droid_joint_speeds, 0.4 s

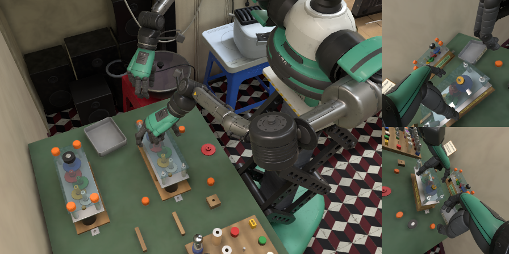R joints 67 82 -78 118 89 -43 -14, 429 -252 186, 0 1 -100, 69 72 0, 39, tips 15 20 125, 24 74 125, 7 74 125, -10 41 66, -22 39 59. L joints 93 13 -110 100 47 -67 93, 459 -77 149, -1 0 -100, -99 16 1, 96, tips 15 12 123, 24 -106 124, 6 -106 125, -10 -40 66, -21 -40 59. Torso joints 325. Base. Camera 664 627 1085, -26 -58 -77, -91 41 0

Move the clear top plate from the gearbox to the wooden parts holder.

[0.02, -0.05, 0.03, -0.13, 0.09, -0.05, -0.09, 0.60, 0.000, 0.000, 0.000, 0.000, 0.000, 0.000, 0.000, 0.000, 0.000, 0.000, 0.000, 0.000, 0.000, 0.000, 0.000, -0.13, -0.13, 0.00, -0.14, -0.06, -0.21, 0.30, 0.00, 0.000, 0.000, 0.000, 0.000, 0.000, 0.000, 0.000, 0.000, 0.000, 0.000, 0.000, 0.000, 0.000, 0.000, 0.000, 0.000, 0.000, 0.000, 0.000]
